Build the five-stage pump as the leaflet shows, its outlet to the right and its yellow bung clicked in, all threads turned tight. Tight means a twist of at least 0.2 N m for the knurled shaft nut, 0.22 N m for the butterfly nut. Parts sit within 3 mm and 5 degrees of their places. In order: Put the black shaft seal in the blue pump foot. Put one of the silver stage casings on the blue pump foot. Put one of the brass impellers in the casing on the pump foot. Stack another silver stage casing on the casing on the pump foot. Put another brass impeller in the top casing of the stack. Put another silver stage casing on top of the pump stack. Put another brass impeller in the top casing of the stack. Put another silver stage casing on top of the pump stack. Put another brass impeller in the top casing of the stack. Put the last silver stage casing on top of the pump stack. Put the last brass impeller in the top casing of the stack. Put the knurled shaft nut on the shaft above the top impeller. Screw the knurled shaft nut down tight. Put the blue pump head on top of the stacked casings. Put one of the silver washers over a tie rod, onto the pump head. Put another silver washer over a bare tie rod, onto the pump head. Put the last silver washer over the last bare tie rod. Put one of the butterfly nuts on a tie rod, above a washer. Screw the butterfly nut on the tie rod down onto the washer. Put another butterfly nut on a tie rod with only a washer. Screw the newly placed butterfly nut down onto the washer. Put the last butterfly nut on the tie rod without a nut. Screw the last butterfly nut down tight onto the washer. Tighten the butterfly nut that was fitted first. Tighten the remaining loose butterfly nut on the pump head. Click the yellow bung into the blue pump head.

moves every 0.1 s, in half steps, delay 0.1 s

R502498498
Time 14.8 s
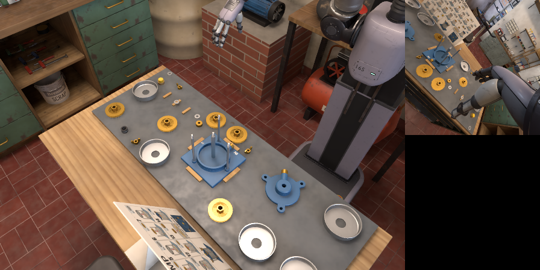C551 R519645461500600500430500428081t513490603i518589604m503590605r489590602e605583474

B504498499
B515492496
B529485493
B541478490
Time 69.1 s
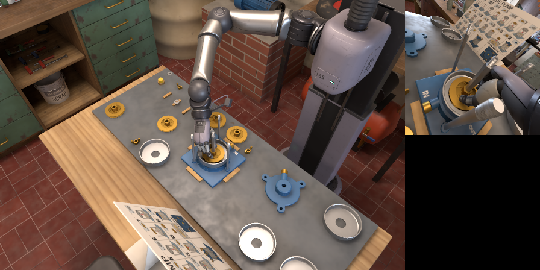C551 R503708397534593487468499405018t512518605i513560606m506536562r491534555e513650494

R502426498
R502402500t501500500
R502386500
R502384500
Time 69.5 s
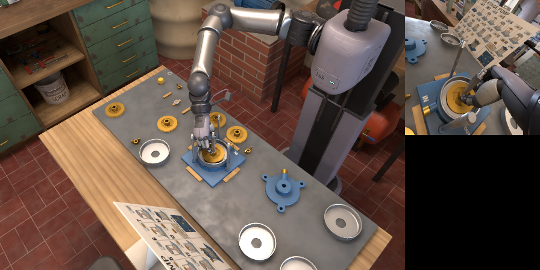C551 R503700396534593487468498405016t512519605i513560606m506536562r491534555e513647495

R504398500e504474506
R504420500
R502450500
R502472498
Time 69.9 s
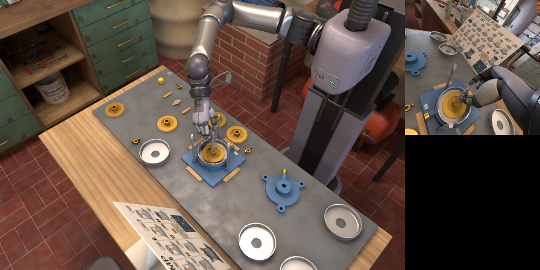C551 R503683397534593487468499405017t513519605i513560606m506536562r491534555e514642497

hold
hold
hold
hold
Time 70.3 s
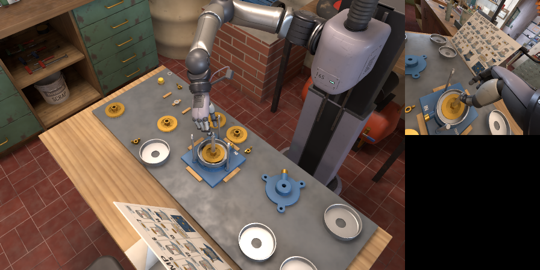C551 R503680396534593487468499405017t513519605i513560606m506536562r491534555e514641496

R502500500t500499500i500501500m500500501
Rt500493501i500508501m499500508r500499505
Rt500483501i500517501m498512529r500500521
Rt500475499i503521500m497537540r498522543
Rt500477498i503519498m498549533r498546542
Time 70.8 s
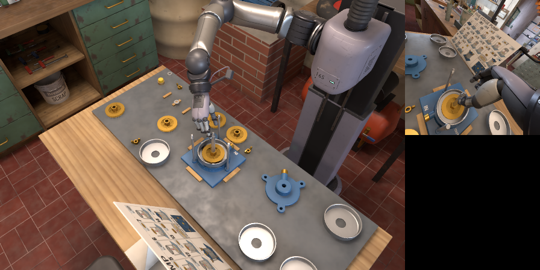C551 R503680396534593487468499405045t512504606i513576607m504547591r491535578e514641496

Ri504513497m500537514r498554524
Ri503507498m501521501r500532506
Rm501510499r500516498
Rr500507498
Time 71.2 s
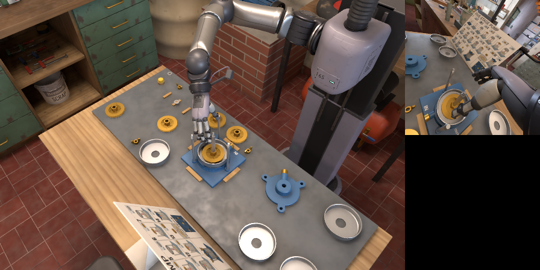C551 R503680396534593487468499405081t512490603i517587605m503585605r489584604e514641496

Rm500503500
hold
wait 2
R518494480498498504500t500506501i500497500m500497500r500496500
R534490456496496508500t500515501i500489500m500489500r500488500
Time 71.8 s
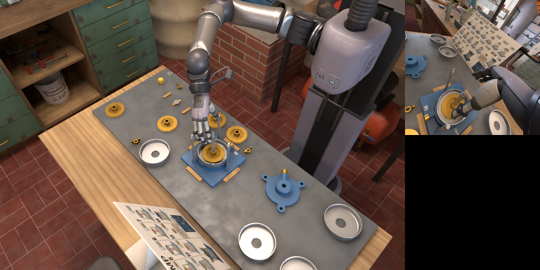C551 R503680396534593487468499405081t512489603i518588605m504589605r489590602e514641496

R556488426492492512500t500516501i500489500m500488500r500487500
R572488406490490516500t500513500i500492499m500488500r500487500
R584492392488490518500t500512500i500491499m500488500r500487500e496480420
R588498388486490518500t500514500i500488500m500488500r500487500
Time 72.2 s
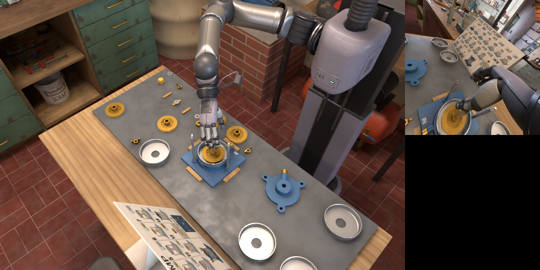C551 R509679387529594485471494404058t513505604i517575605m504577605r489576602e513638490

R590504386484488518500t500514500i500488500m500488500r500488500
R590512386484488518500t500506500i500488500m500488500r500489500
R590520386484488518500t500503500i500495500m500495500r500495500e516488394
R590528386484488518500t500502500i500495500m500495500r500496500e522496390
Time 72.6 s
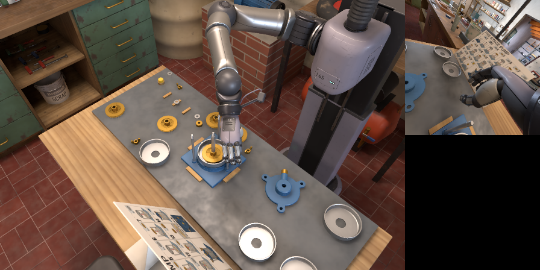C551 R524680367520596479479483404028t512520605i517560605m504561605r489559602e514634471

R588536388482488518500i500499500m500499500e526508390
R586542390482488518500t501506498i500496499m500498499e530520392
R586550392482488518500t500501500i500499500m500499500e534536394
R584556394482488516500t500504499i500497500m500498500
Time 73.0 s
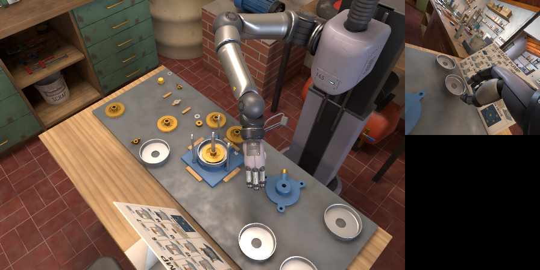C551 R535684351513595473486474404023t513522604i517557605m504558605r489557602e517635458

R582562396480488516500t500499500i500501500m500501500
R578568400480490514500t500505499i500498499m500499499
R576574402480490514500t500498501i500501500m500499500
R572574408482490514500
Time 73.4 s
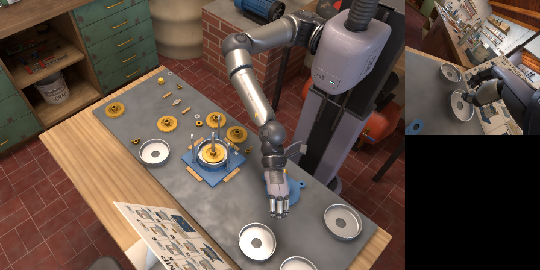C551 R548694334507593464495464407020t513525604i517556605m504558605r489557602e524644441

R562568422484492512500
R548556438486494510500t500498500
R530536462
hold
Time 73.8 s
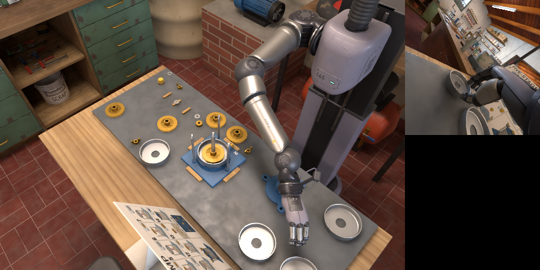C551 R558705321503590457502456410021t513523605i517556605m504556605r489557602e533657430

hold
hold
R500500500
hold
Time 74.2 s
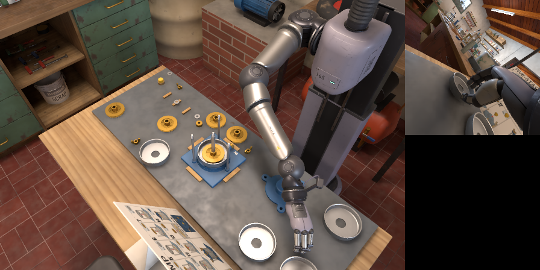C551 R560707318502589455504455411022t513522604i517556605m504556605r489557602e536660428

hold
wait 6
R498512488
R494526476
R494536472
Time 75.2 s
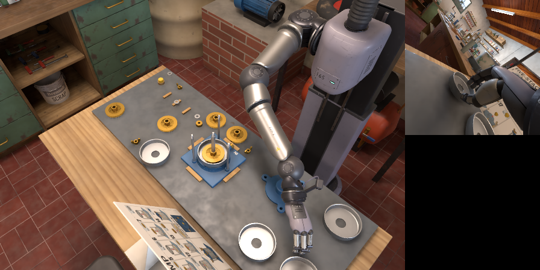C551 R559708318502589455503455411022t513522604i517556605m504556605r489557602e536661428

R496538476
R498538486
R500534492
R500524498
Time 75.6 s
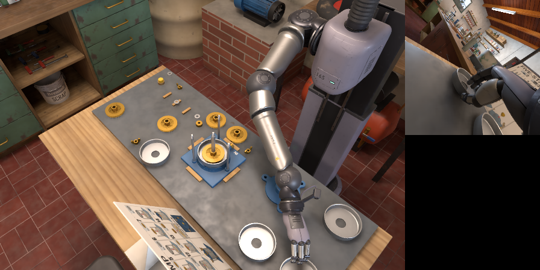C551 R558715314502589455503455411022t513522604i517556605m504556605r489557602e542664424

hold
hold
hold
hold
Rt500505500i500496500m500496500r500496500
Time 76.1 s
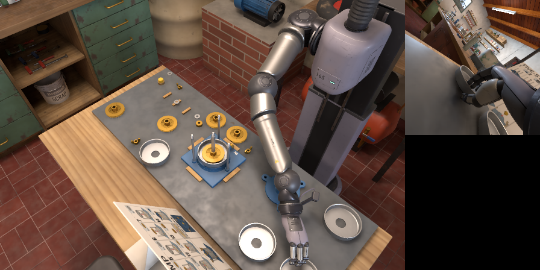C551 R558717314502589455503454411022t513522604i517556605m504556605r489557602e542666424

hold
Ri500496500m500495500r500495500
Rt500504500i500496500m500495500r500495500
Rt500504500i500496500m500495500r500495500
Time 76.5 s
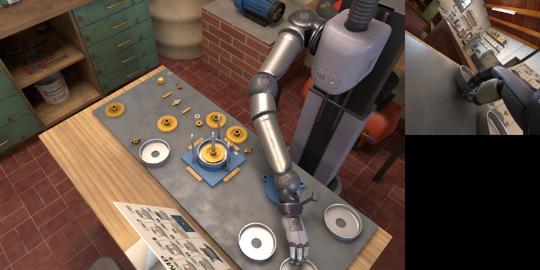C551 R558717314502589455503455411013t513527604i517552605m504552605r489552602e542666424

Rt500504500i500496500m500495500r500495500
Rt500504500i500496500m500495500r501500500
Rt500504500i500496500m500495500r500501500
Rt500504500i500495500m500495500
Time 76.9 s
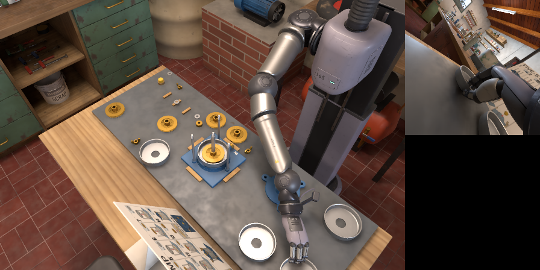C551 R558717313502589455503455411002t513532604i517548605m504545606r490550602e542666424

Rt500504500i501500500m499500500
Rt500507497i500495498m500498498r500498499
R502500502t502520490i499487494m500493496r501496499
Rt504531481i498480490m501489494r501495498
Rt505533479i498479488m501488493r501495498
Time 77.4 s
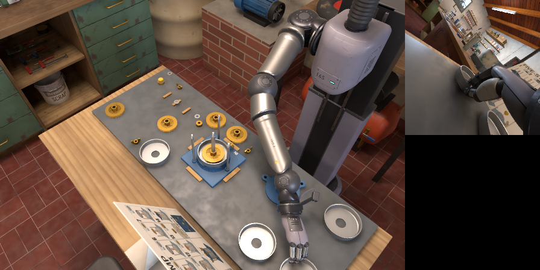C551 R558717314502589455503455411000t513535603i518546605m503544605r490549602e542666424

Rt504531480r500495498
Rt504530481
Ri498479489
Rm501488493r501495498
hold
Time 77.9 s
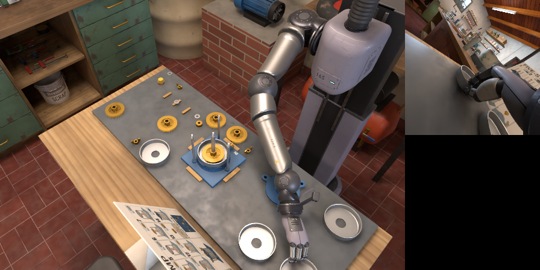C551 R558717314502589455504455411000t514536603i518546605m503544605r489549602e542666424

hold
hold
hold
R502494500
hold
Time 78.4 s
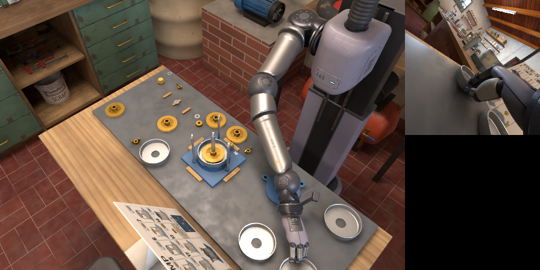C551 R558717314502589455504455411000t514536603i518546605m506544605r490548602e542666424

hold
Rt502527484i498480490m499489494r500496499
Rt501520490i499484493m498491496r500498499
Rt501522488i499483492m500491495r500497499
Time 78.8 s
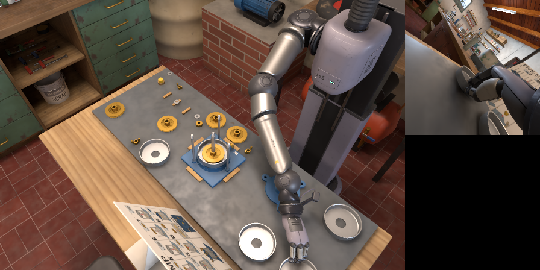C551 R558717313502589455503455411000t514536603i518546605m504544605r490548602e543665424

Rt501521489i500484492
R500494502m502492495r500498499
R500480502t502521490
R500462502r500499500
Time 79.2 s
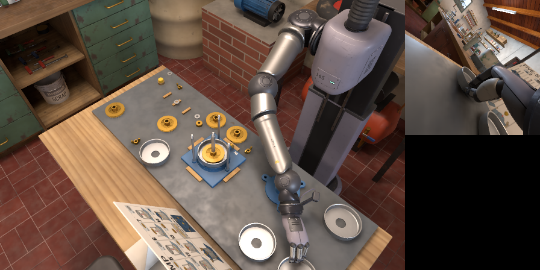C551 R558717313502589455504455411000t513536603i514545605m504543605r490547601e543665424

R502434502
R502408502t501523488i502482491
R502380502t501527485i502480490m500491495r500497499
R500362504t502529482i501478488m500490494
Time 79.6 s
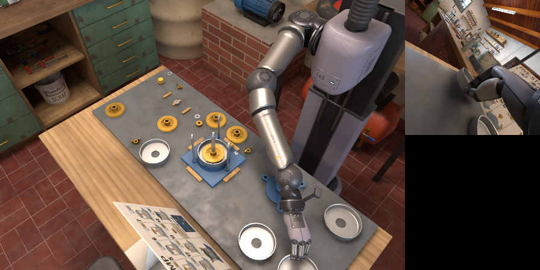C551 R558709313502589455503455411000t514536603i515546605m504543605r490547602e540660424

R496354514498504502500t502531481m501489493r501495498
R488360530500512502500
R476384556500526500500
R466410580500538500500
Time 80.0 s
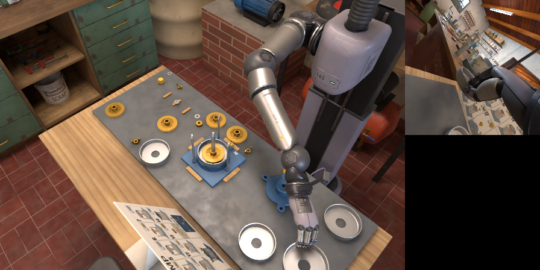C551 R557688315501589455502455411000t515536603i517546605m503543605r490547602e537644426

R456434596498548500500
R452450602496552502500t500530482
R450460604496552502500
R452468604498552502500
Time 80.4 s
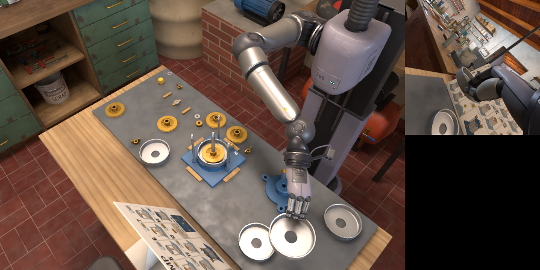C551 R550676330489589457479455413000t515536603i517546605m504543605r490547602e527635439

R452474606498552500500
R450480606500554500500
R450486606500554500500
R450490606500554502500
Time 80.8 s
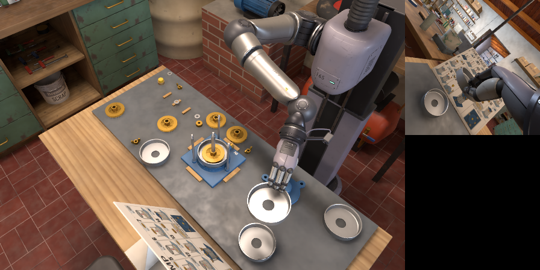C551 R541672347478589461455455423000t515536603i517546605m504543605r490546602e523631448

R450496604500554502500e482490542
R450498604500554502500
R450502604500554502500
R448504604500554502500t499529482r500497499
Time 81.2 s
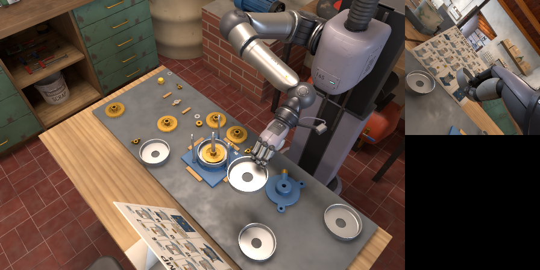C551 R534671361469589468437455436000t515536603i517546605m504543605r490546602e521629453

R448508604500554502500
R450510604500554502500
R450512604500554502500e498474536
R450512602500552502500e510454534
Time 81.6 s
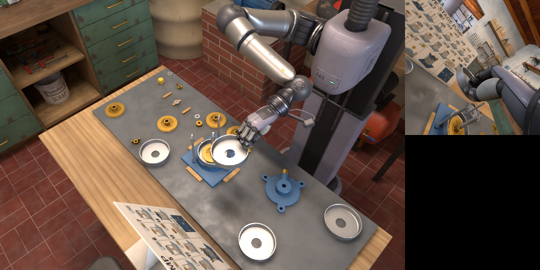C551 R525673378461589478422455457000t515536603i517546605m504543605r490547602e519628459

R454512592500548502500e516446528
R462510578500540502500e516454522
R476506552500528502500e510470514
Rt498529483r500496498
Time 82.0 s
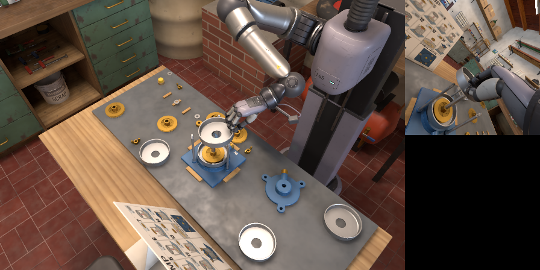C551 R517675394456589489413455480000t515536603i517546605m504543605r490547602e520620465

R496498512
hold
hold
R504496500502500502500
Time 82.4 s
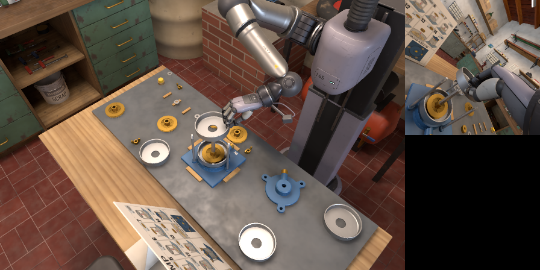C551 R516676397456589491412455484000t515536603i517546605m504543605r489546602e521620465

hold
hold
hold
Rt497529483
hold
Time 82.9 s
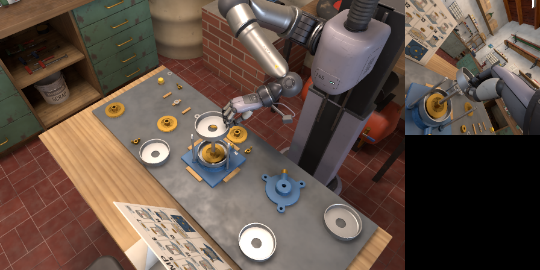C551 R516676397456589492412455484000t515536603i517546605m504543605r489546602e521619465

R504498498
hold
hold
hold
